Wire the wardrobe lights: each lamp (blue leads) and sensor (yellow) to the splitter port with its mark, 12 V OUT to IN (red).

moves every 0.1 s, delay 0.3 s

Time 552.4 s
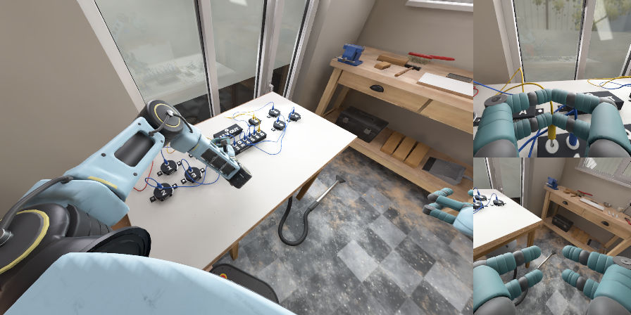C550 R635594295535536586593472474025t519479609i519521609m481521609r481479609e580620199 L477626375450505586586500550000t519504608i519495608m481494608r481506608e454565325 E522550

L501503496
L502503495
L502503494
L503503493r500483483
L503503493
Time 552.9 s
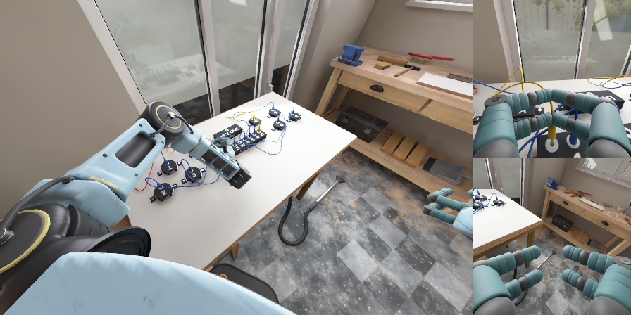C550 R635594295535536586593472474025t519479609i519521609m481521609r481479609e580620199 L477626375450505586586500550000t519504608i519495608m481494608r481506608e455566326 E522550

hold
hold
hold
L500502499
hold
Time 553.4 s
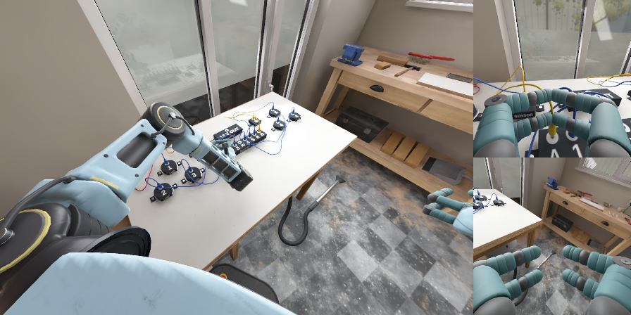C550 R635594295535536586593472474025t519479609i519521609m481521609r481479609e580620199 L478626373450505586586500550000t519504608i519495608m481494608r481507608e455566325 E522550

hold
L500506499
L500510498
L500512498
L499514498
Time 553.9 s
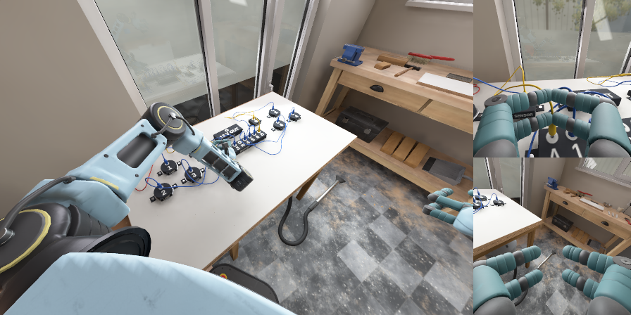C550 R635594295535536586593472474025t519479609i519521609m481521609r481479609e580620199 L478627373450505586586500550000t519504608i519495608m481494608r481507608e456567325 E522550

L499514500
L499512501
hold
hold
hold
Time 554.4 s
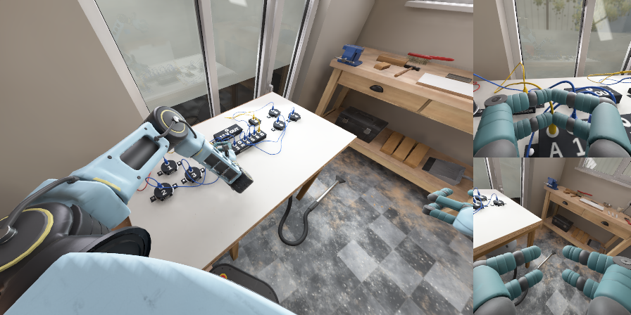C550 R635594296535536586593472474025t519479609i519521609m481521609r481479609e580620200 L478629373450504586586499550000t519504608i519495608m481494608r481507609e456569326 E522550

L499505501
L499501501i500518483
L499500501t500493493i500513488m500512488r500488487
Lt500503499i500501497m500501497r500499496
L499500500t500510501i500491501m500492501r500507500
Lt500510501i500490501m500490501r500509501
Lm500490502r500509502
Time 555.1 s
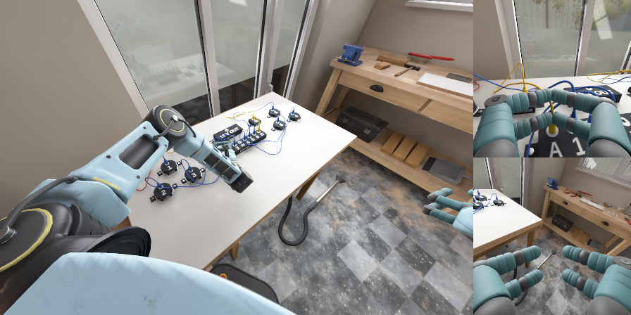C550 R635594295535536586593472474025t519479609i519521609m481521609r481479609e580620199 L479629372450506586586500550000t519504608i519495608m481494608r481507609e456568325 E522550

Lm500495501r500504501
Lm500499500
Lt500503500i500497500m500498500r500503500
L501500497i500497500
L503499493t500505500i500494500m500495500r500505500
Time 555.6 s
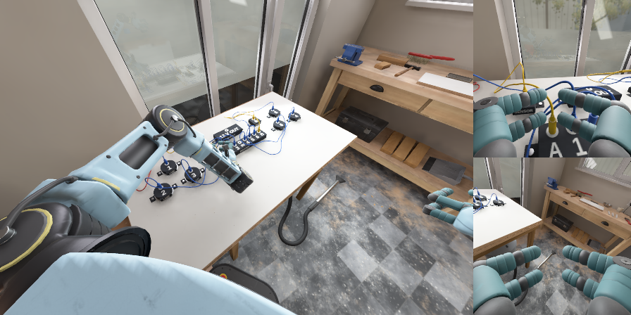C550 R635594295535536586593472474025t519479609i519521609m481521609r481479609e580620199 L478629372450505586586500550014t519515609i519485609m481484609r481515609e456568325 E522550

L507498486r500504500e511497499
L511496480i500497500e520493498
L513494477e529485497
L512493478e531482496
L508494485e524486496
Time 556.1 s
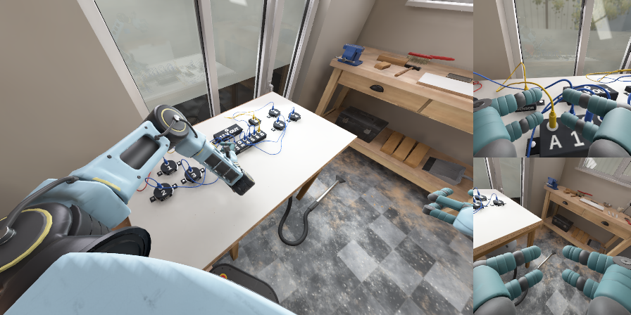C550 R635594295535536586593472474025t519479609i519521609m481521609r481479609e580620199 L481628368450505587587500550025t519520609i519479609m481480609r481520609e459567325 E522550

Le514492497
hold
hold
hold
L499491499495500497500
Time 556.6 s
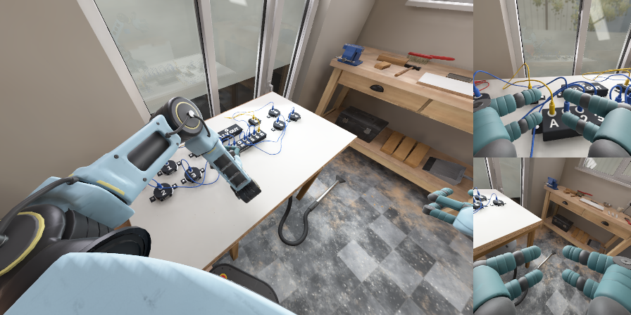C550 R635594295535536586593472474025t519479609i519521609m481521609r481479609e580621199 L484626362450505587587500550025t519521609i519479609m481479609r481521609e467562324 E522550

L500480497489500494500
L502465495482499490500
L502457494478499487500
L500454493475499485500
L494457494474500485500
